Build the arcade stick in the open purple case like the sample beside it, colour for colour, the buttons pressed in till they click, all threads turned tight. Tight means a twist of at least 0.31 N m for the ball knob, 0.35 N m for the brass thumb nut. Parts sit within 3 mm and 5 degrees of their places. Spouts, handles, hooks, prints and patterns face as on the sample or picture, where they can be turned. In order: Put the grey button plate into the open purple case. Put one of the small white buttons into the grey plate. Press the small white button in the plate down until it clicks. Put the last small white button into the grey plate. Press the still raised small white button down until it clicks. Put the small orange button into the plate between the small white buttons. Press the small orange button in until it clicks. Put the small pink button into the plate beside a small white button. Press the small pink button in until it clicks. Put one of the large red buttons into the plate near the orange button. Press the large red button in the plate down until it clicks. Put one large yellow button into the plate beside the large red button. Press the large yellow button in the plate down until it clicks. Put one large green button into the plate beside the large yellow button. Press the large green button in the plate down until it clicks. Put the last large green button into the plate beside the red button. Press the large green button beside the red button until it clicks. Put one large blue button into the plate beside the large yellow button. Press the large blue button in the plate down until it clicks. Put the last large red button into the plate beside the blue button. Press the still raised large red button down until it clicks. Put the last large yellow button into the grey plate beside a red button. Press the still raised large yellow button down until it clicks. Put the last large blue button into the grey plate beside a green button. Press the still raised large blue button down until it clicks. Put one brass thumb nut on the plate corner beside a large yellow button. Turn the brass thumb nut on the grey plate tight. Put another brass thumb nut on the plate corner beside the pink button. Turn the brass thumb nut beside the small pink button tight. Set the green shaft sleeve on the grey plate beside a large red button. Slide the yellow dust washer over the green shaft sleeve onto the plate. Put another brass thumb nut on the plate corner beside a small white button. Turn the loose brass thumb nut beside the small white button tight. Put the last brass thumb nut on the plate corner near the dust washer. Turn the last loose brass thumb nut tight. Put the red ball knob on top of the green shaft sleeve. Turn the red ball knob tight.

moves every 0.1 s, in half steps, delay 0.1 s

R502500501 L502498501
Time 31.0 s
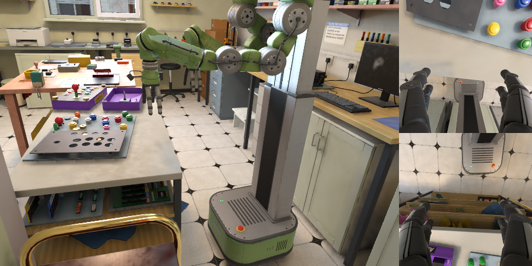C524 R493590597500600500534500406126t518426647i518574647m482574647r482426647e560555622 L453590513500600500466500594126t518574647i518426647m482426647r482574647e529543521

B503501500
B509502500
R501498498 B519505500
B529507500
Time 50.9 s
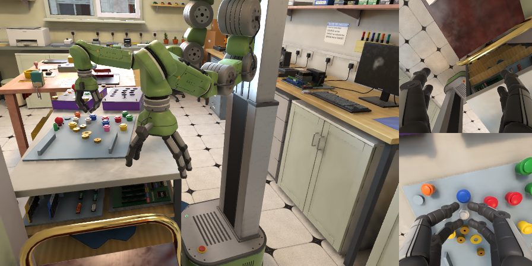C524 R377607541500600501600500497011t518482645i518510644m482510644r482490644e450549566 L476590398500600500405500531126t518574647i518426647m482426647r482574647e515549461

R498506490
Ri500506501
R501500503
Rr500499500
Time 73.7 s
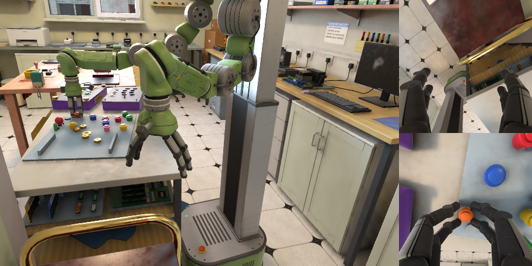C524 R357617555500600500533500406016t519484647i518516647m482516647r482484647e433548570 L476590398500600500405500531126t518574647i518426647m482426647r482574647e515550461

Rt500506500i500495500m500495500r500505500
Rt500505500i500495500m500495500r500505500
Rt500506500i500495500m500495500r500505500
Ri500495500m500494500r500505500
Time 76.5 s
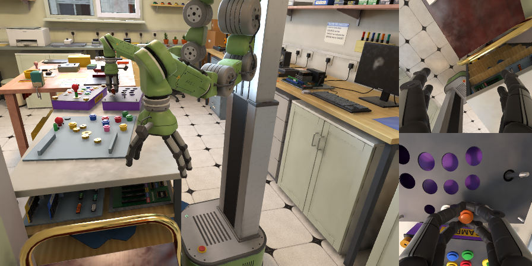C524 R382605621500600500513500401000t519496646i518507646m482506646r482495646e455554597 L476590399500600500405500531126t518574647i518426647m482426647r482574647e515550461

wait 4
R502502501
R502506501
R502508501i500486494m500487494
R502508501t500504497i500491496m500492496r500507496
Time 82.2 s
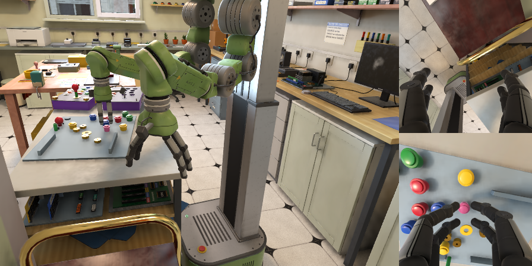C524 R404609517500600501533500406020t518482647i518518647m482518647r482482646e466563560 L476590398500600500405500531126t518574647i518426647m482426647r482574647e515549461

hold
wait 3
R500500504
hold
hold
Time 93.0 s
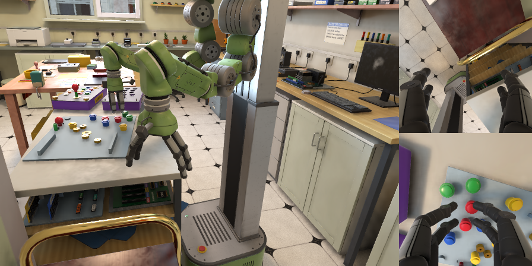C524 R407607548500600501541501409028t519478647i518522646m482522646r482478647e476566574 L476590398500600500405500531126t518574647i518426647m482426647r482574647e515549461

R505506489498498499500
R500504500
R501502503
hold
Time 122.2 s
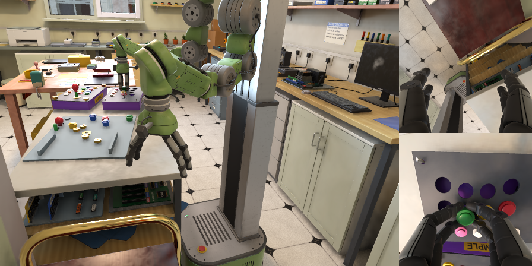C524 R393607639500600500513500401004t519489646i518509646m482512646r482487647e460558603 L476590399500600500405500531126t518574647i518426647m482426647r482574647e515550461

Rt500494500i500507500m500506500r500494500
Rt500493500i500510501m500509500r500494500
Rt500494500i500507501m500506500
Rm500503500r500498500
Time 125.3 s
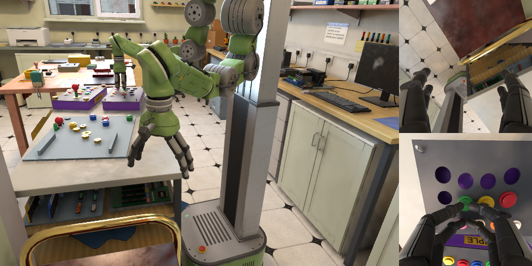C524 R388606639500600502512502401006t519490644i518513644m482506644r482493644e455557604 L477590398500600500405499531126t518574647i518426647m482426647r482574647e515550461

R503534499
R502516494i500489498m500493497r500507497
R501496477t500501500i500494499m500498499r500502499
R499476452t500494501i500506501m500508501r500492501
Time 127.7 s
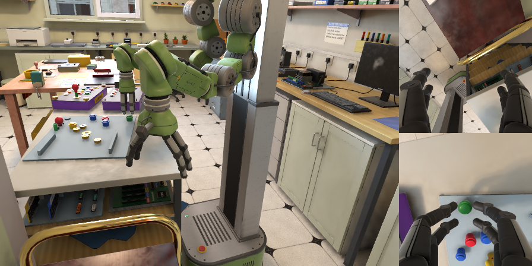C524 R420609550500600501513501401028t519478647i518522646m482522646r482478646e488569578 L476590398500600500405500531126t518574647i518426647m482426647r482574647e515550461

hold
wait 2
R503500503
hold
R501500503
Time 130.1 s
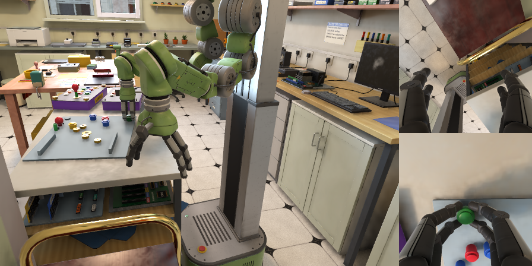C524 R420618550500600500513500401009t519488647i518513647m482513647r482486647e489574578 L476590398500600500405500531126t518574647i518426647m482426647r482574647e515550461

R489474521t500508496i500489495m500489495r500511495
R476466540
R461464560
R447458584i500492497m500492497r500508497
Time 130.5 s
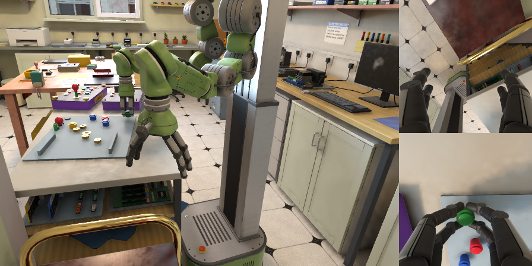C524 R417613554500600500513500401001t519491644i518508644m482510644r482491644e488572578 L476590398500600500405500531126t518574647i518426647m482426647r482574647e515550461

R441454601
R447450614
R454446622m500492497
R470446626
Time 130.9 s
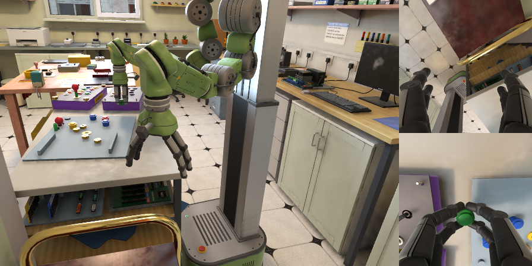C524 R406604573500600500513500401000t519492644i518508644m482509644r482491644e479565580 L476590398500600500405500531126t518574647i518426647m482426647r482574647e515550461

R484450628
R504468632
R519488632
R534514614
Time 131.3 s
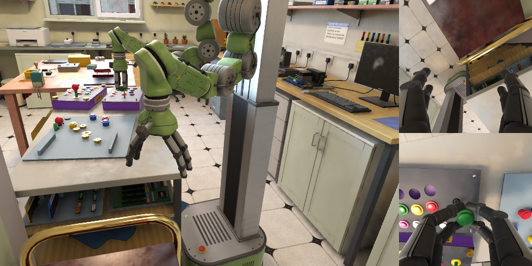C524 R402595599500600499513499401000t519491644i518508644m482509645r482491644e473557587 L476590398500600500405500531126t518574647i518426647m482426647r482574647e515550461

R533532590
R526546557
R512548527
R506534507
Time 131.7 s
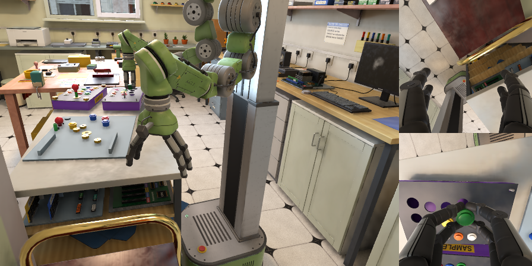C524 R407600619500600499513499401000t519491644i518508644m482509645r482491644e476560591 L476590399500600500405500531126t518574647i518426647m482426647r482574647e515550461

R502518501
R502506501
hold
hold
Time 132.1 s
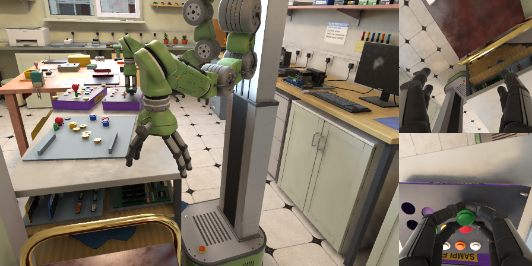C524 R408605620500600500513500401000t519491644i518508644m482509645r482491644e476563591 L476590398500600500405500531126t518574647i518426647m482426647r482574647e515550461

hold
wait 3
R503498499
hold
hold
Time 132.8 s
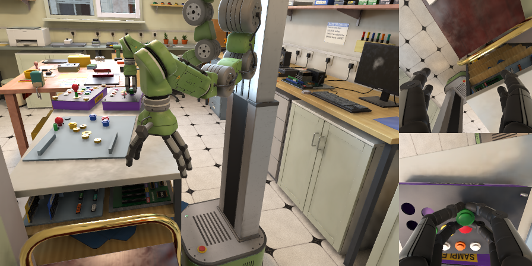C524 R408606620500600500513500401000t519491644i518508644m482509645r482491644e477563591 L476590398500600500405500531126t518574647i518426647m482426647r482574647e515550461

hold
R503500499
R503502499
R503506499
R502506501
R502506501t499501500i500497499m500496499r500504499
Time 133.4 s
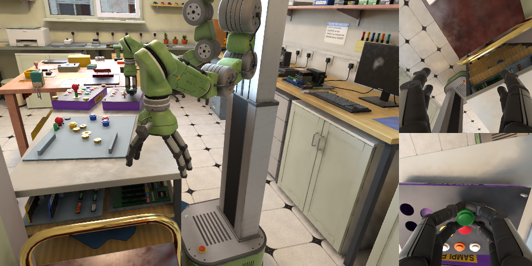C524 R408606619500600500513500401000t519491644i518508644m482509645r482491644e477563591 L476590398500600500405500531126t518574647i518426647m482426647r482574647e515550461

R502504501t499494501i500506501m500505501r500495501
Rt499489502i500511502m500510502r500490502
Rt500489502i500512503m500511502r500489502
Ri500510502m500509501
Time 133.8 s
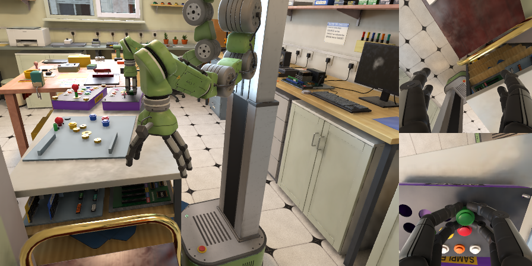C524 R408607619500600500513500401010t518486645i518512645m482513645r482487645e477564591 L476590398500600500405500531126t518574647i518426647m482426647r482574647e515550461

R502500501t500498501i500504501m500504501r500496501
Rm500501500r500499500
hold
R500498500
R498494499
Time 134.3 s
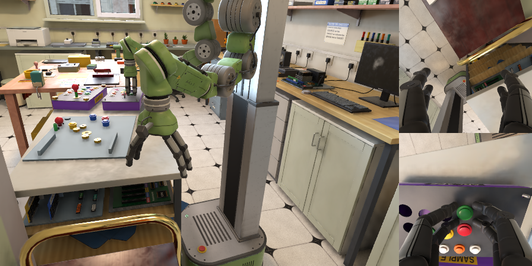C524 R408607619500600500513500401024t518480647i518520647m482520647r482480647e477564591 L476590398500600500405500531126t518574647i518426647m482426647r482574647e515550461

R494488499t500504500i500497500m500497500r500503500
R487486499t500506500i500494500m500495500r500505500
R481488498t500506500m500495500
R483494499t500505500i500494500m500495500r500505500
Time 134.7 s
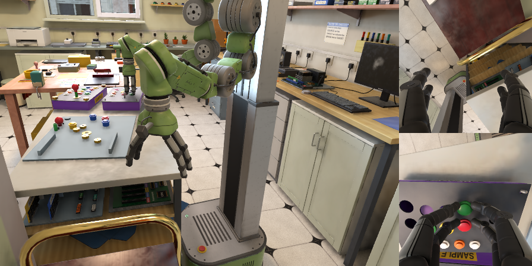C524 R406605619500600500513500401017t518484647i518517647m482517647r482483647e476563591 L476590398500600500405500531126t518574647i518426647m482426647r482574647e515550461

R487498501t500502499i500498499m500498499r500502499
R496502500t500506498i500493498m500493498r500507498
R500504500t500501500i500498500m500498500r500502500
R502514501
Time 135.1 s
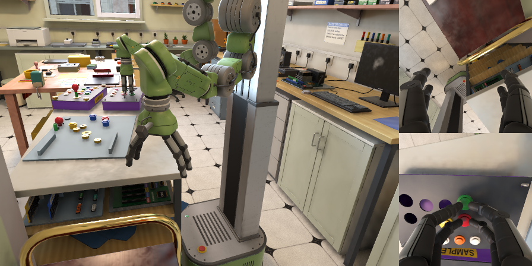C524 R403605619500600500513500401007t518489646i518512646m482512646r482488645e473562592 L476590398500600500405500531126t518574647i518426647m482426647r482574647e515550461

R502524501t500498501i500501501
R504532500e503526499
R504540502t500497501e505530498
R504546502e507524499
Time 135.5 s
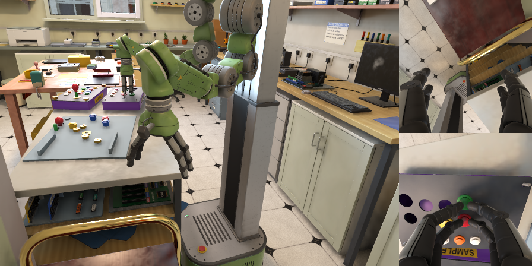C524 R403606619499600501513502401006t518490646i518511645m482512647r482488646e472564592 L477590398500600500405500531126t518574647i518426647m482426647r482574647e515550461

R504550502i500501502
R504550502t500500501i500499500m500496498r500502500
Rt500504499i500494499m500491497r500507498
Rt500507497i500489496m500487494r500511496
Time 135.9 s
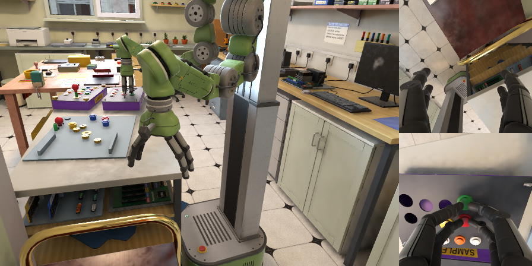C524 R403606619498600502512502401006t519490645i518513644m482512646r482488645e472565592 L477590398500600500405499531126t518574647i518426647m482426647r482574647e515550461

R504550500i500488497
R504548500t500506498
R504534500m500487495
R503516499
R502488496
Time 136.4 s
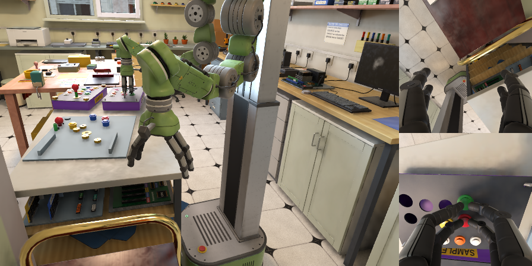C524 R403606619499600502513502401006t519490645i518512644m482511646r482489644e472565592 L477590398500600500405500531126t518574647i518426647m482426647r482574647e515550461

R497460486i500493498
R486440457t500499500i500501500m500496498r500499500
R478444425t500491502i500509502m500508501r500491503
R469466400t500486502i500516503m500515502r500485503
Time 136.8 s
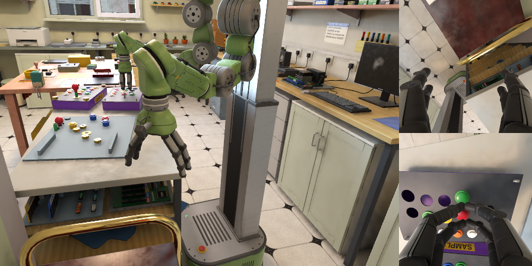C524 R401600615500600500513500401000t519493644i518506643m482506644r482494643e471560591 L476590399500600500405500531126t518574647i518426647m482426647r482574647e515550461

R460488389t500487502m500515502r500486503
R457508388
R456516390
R458524390
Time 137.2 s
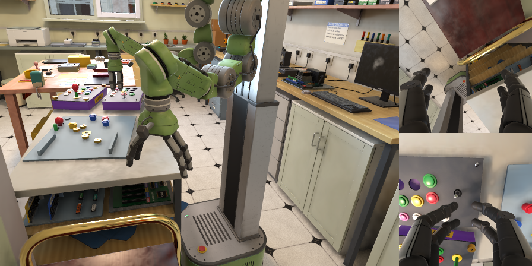C524 R394596593500600501513501401026t519479646i518520646m482521646r482480646e466559586 L476590398500600500405500531126t518574647i518426647m482426647r482574647e515550461

R460528391
R460530389
R461530392
R463526404
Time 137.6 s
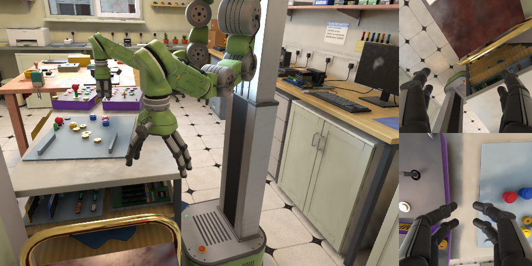C524 R385602570501600501513501401028t519478647i518521646m482522646r482479646e458562578 L476590398500600500405500531126t518574647i518426647m482426647r482574647e515550461

R467524419
R475520437
R485518454
R492512477
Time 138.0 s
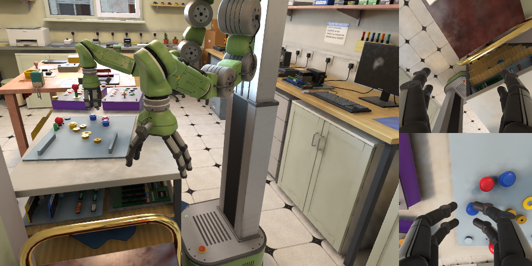C524 R378607551501600501513501401028t519478647i518521646m482522646r482479646e450563569 L476590398500600500405500531126t518574647i518426647m482426647r482574647e515550461

R497508492
hold
hold
hold
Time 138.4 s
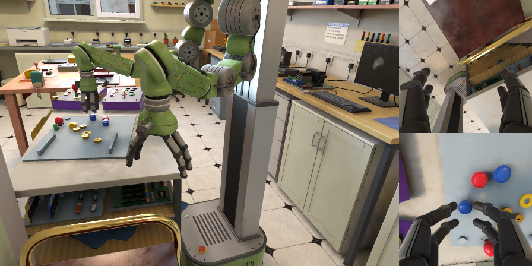C524 R377609549500600501513501401028t519478647i518521646m482522646r482479646e450563569 L476590398500600500405500531126t518574647i518426647m482426647r482574647e515550461

hold
hold
R503500503
hold
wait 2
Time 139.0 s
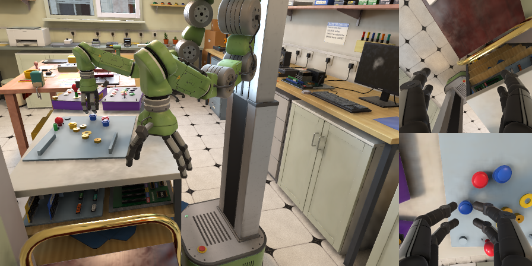C524 R377609549500600500513500401028t519478647i518521646m482522646r482479646e450563569 L476590398500600500405500531126t518574647i518426647m482426647r482574647e515550461

R501508503
R501518503
R501526503
R502528501
R502526501
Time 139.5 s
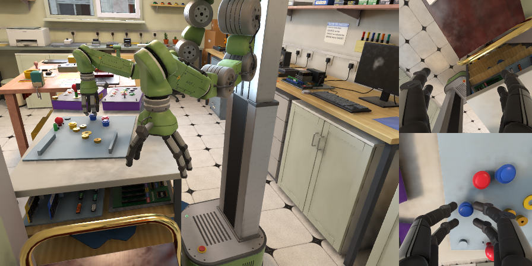C524 R377612549500600500513500401028t519478647i518521646m482522646r482479646e450564569 L476590398500600500405500531126t518574647i518426647m482426647r482574647e515550461

R502522501t500503500i500498500m500498500r500502500
R501514503t500508500i500492500m500492500r500508500
R504508502t500504500i500498500m500497500r500503500
Rt500504498i500493498m500493498r500507498
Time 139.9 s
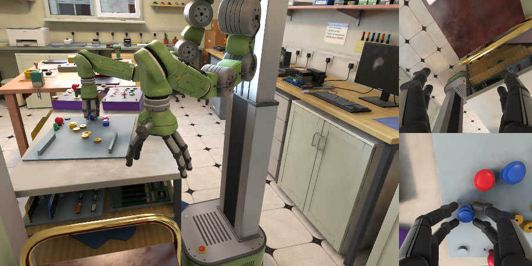C524 R377617549500600500513500401023t519481647i518520646m482520647r482480646e451566569 L476590398500600500405500531126t518574647i518426647m482426647r482574647e515550461

Rt500502500i500499500m500498500r500502500
R501500503t500504500i500496500m500496500r500504500
Ri500498501
Rt500504501i500497501m500496501r500504501
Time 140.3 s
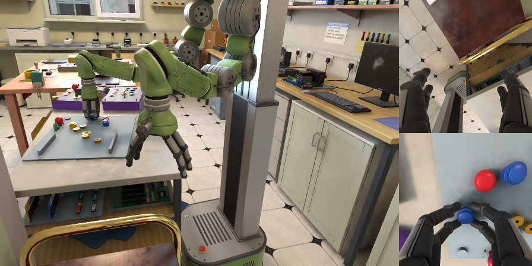C524 R377618549500600500513500401014t519485646i518515646m482515646r482485646e451566569 L476590398500600500405500531126t518574647i518426647m482426647r482574647e515550461

Rt500501500i500499500m500499500r500501500
R503496503t500505499i500493498m500493498r500507498
R505486509t500508496i500489495m500488495r500511495
R509474519t500509496i500488495m500487495r500512495
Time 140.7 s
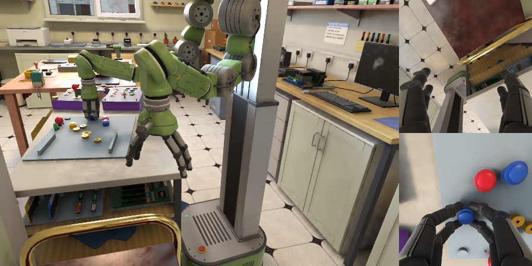C524 R377618549500600500513500401009t519488647i518513646m482513646r482488646e451566569 L476590398500600500405500531126t518574647i518426647m482426647r482574647e515550461

R516466539500498500500i500489495m500488495r500512495
R523464562i500490496m500490496r500510496
R530460587500496500500
R537456603
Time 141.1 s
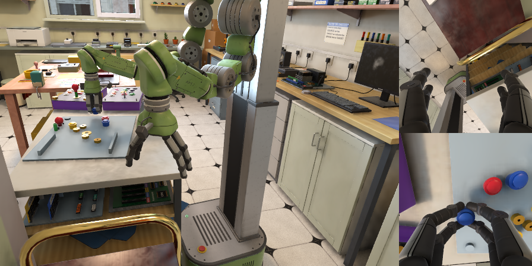C524 R380612557500600500514500401002t519491645i518509645m482508645r482492645e454566573 L476590398500600500405500531126t518574647i518426647m482426647r482574647e515550461

R539454612501496498500t499507498m500490496
R540454615501496498500
R540452615501496498500
R542454616501496498500
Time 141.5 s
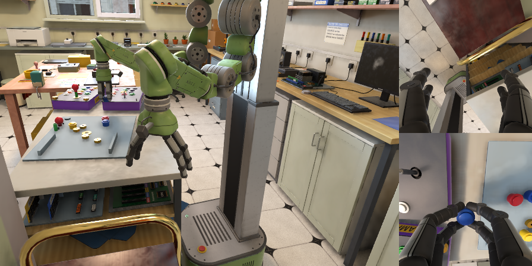C524 R387602579499600500516500401002t519492645i518509645m482508645r482493645e461564581 L476590398500600500405500531126t518574647i518426647m482426647r482574647e515550461

R543462618501494498500t500505498i500492498m500493497r500507498
R543476618t500503499i500495499m500495499r500504499
R542500620501496498500t500502499i500496499m500497499r500503499
R542524616501496498500t499501499i500497499m500498499r500502499
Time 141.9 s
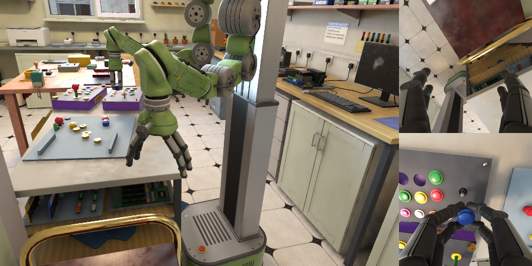C524 R395595602499600500520500402002t519492646i518510646m482509645r482492645e467559589 L476590398500600500405500531126t518574647i518426647m482426647r482574647e515550461

R538536605503496499500i500498499m500498499r500501499
R532536588503496499500t499501500i500499500m500499500r500501500
R524532567
R517528546t500504499i500496499m500495498r500504499
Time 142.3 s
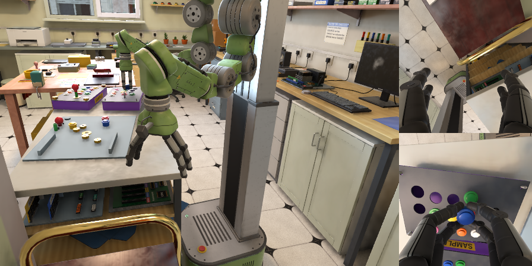C524 R402601624500600500522500403004t519490646i518510646m482509646r482491645e470562595 L476590399500600500405500531126t518574647i518426647m482426647r482574647e515550461

R511520524t500503499m500496498r500503499
R505512509t500502499i500497499m500497499r500502499
Rt499501499i500498499m500499499r500501499
Ri500499500
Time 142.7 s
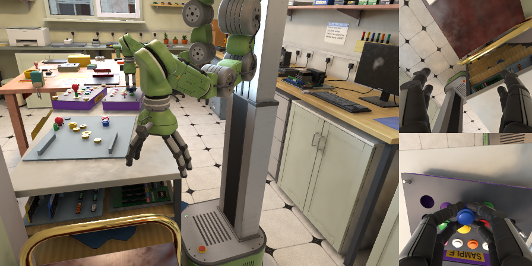C524 R405606630500600500523500403004t519491646i518510646m482509646r482492646e470564597 L476590399500600500405500531126t518574647i518426647m482426647r482574647e515550461

Rt499501500r500501500
hold
Rt500503499i500496498m500496499r500503499
Ri500497498m500497499r500502499
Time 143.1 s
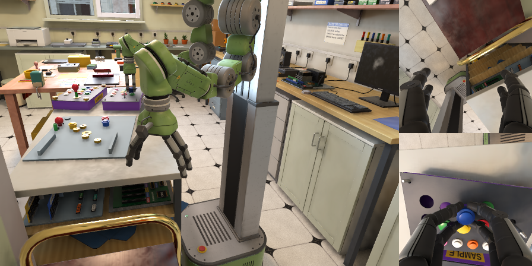C524 R404606630500600500523500403005t519490646i518511646m482510646r482491646e470564596 L476590398500600500405500531126t518574647i518426647m482426647r482574647e515550461

Rt500502499i500498499m500498499r500501499
Rt500501500
R503498499i500499500m500499500r500500501
hold
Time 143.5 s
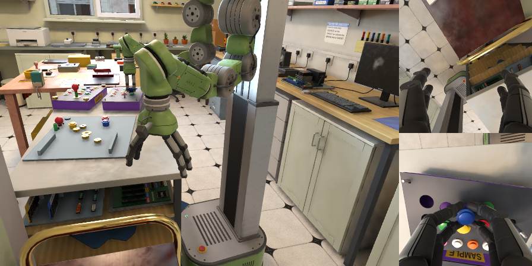C524 R404606630500600500523500403004t519490646i518511646m482509646r482491645e470564596 L476590399500600500405500531126t518574647i518426647m482426647r482574647e515550461

hold
Rt499501500
Ri500499500m500500499
Rt499500500
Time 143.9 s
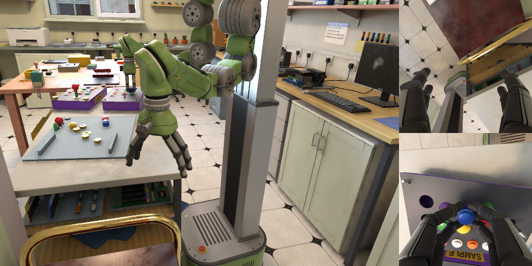C524 R405606630500600500523500403005t519490647i518511646m482510646r482491647e471564596 L476590398500600500405500531126t518574647i518426647m482426647r482574647e515550461

Rr500500499
R502500501
R500502500t500501499i500499500m500500501r500499500
R500506500
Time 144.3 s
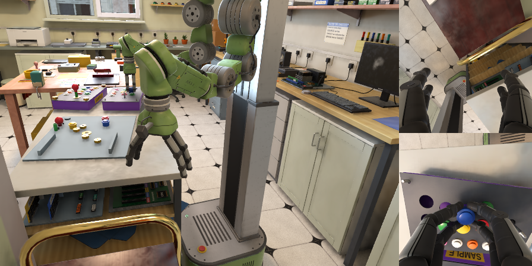C524 R405606630500600500523500403005t519490647i518511646m482510646r482491646e471564596 L476590398500600500405500531126t518574647i518426647m482426647r482574647e515550461

R502508501i500500499m500499500
R504506502t500500501i500500499m500500499r500501500
R502504501t500499501i500501500m500501499r500500499
Rt500498500i500502500m500502499r500499499
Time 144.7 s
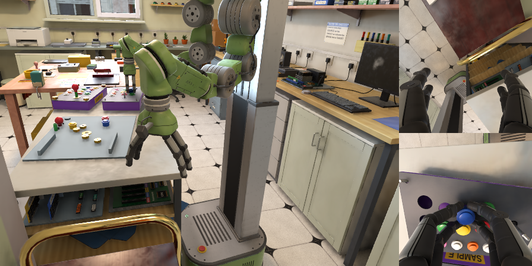C524 R404607630500600500523500403006t519490647i518511646m482511646r482490646e471565596 L476590398500600500405500531126t518574647i518426647m482426647r482574647e515550461

Rt500497500i500503501m500503500r500497500
Rt500496500i500504500m500504500r500496500
Rt500490500i500509501m500510501r500490501
Rt499489500m500508501r500492501
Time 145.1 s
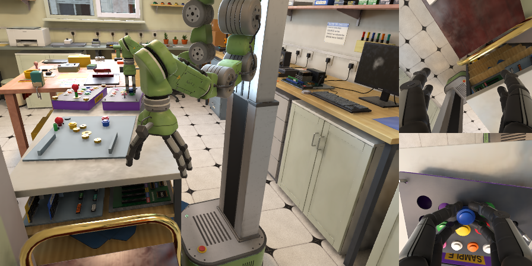C524 R404607630500600500523500403010t519487647i518514646m482513646r482488646e471565596 L476590398500600500405500531126t518574647i518426647m482426647r482574647e515550461

Rt499490500i500504501m500505501
Rt500497500i500501500m500500501
Ri500503500m500502500r500497500
Ri500504500
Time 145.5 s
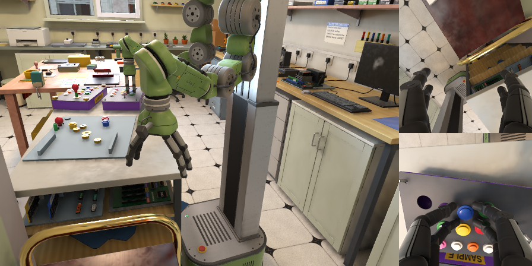C524 R404607630500600500523500403027t518477647i518519647m482520647r482481647e471565596 L476590398500600500405500531126t518574647i518426647m482426647r482574647e515550461

Rt500501500i500503500
hold
Rr500499500
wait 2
R500496500
R498488499t500501500
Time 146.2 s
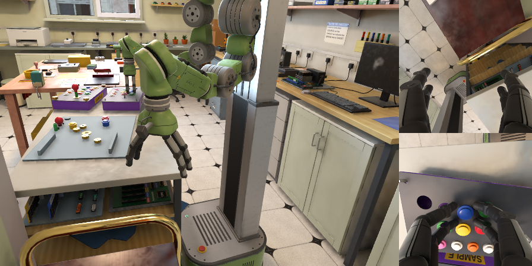C524 R404607630500600500523500403028t519478647i518522647m482522646r482478646e471565596 L476590398500600500405500531126t518574647i518426647m482426647r482574647e515550461

R490486498t500505500i500494500m500494500r500505500
R485488496t500505500i500490500m500490500
R484492497t500505500i500495500m500494500
R487494499t500505500i500495500m500495500r500505500
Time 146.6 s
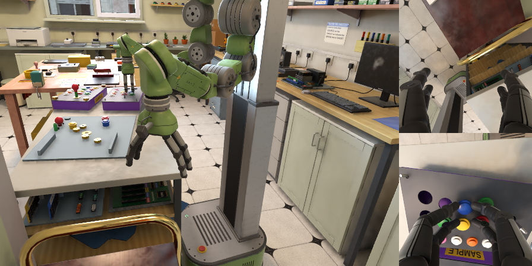C524 R401605629500600500523500403017t519483647i518515647m482515647r482483646e468563597 L476590398500600500405500531126t518574647i518426647m482426647r482574647e515550461

R494498499t500505500i500497500m500497500r500505500
R498498499t500502500i500499500m500499500r500502500
R501500498t500504498i500493498m500494498r500505498
R503504499t500501500i500499500m500499500r500502500
